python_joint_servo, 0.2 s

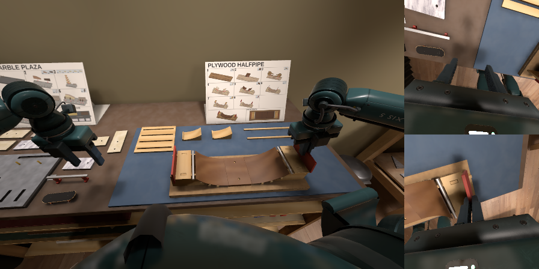R joints 107 90 -111 127 -101 97 49, 312 -423 1002, -5 -24 -97, -21 -95 24, 5. L joints 77 53 -74 107 84 -98 -140, 443 238 1011, 0 -1 -100, -22 -98 1, 60. Torso joints 447. Base. Head -15 45. Camera 108 -21 1378, 68 -19 -71, -26 -96 0
right.servo_j([1.864, 1.564, -1.935, 2.212, -1.769, 1.700, 0.863])
right.gripper.move(0.005)
left.servo_j([1.337, 0.922, -1.284, 1.872, 1.472, -1.703, -2.439])
left.gripper.move(0.060)
torso.move(0.447)
base.move(0.000, 0.000, 0.000)
head.move(-0.267, 0.784)

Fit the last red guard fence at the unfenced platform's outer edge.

right.servo_j([1.860, 1.559, -1.936, 2.213, -1.770, 1.696, 0.869])
right.gripper.move(0.000)
